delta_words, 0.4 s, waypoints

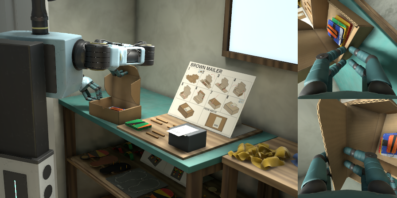R -119 487 2122, 52 65 55, -45 76 -47, 1, tips 18 -18 131, 19 -1 123, -19 -2 123, -19 -18 132. L -262 639 2164, 68 71 -17, -69 71 16, 5, tips 19 11 131, 19 -10 131, -19 -10 131, -19 10 131. Base. Camera 1561, 0 28 96, 100 -2 0

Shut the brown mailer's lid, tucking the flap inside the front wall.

R up 7 tipnear 7 tipleft 6 open 23t500494500i500519506m500519506r500493500 L down 11 away 1 tipaway 1 tipleft 1 close 5t500498500i500524488m500499500r500500500 B500500500
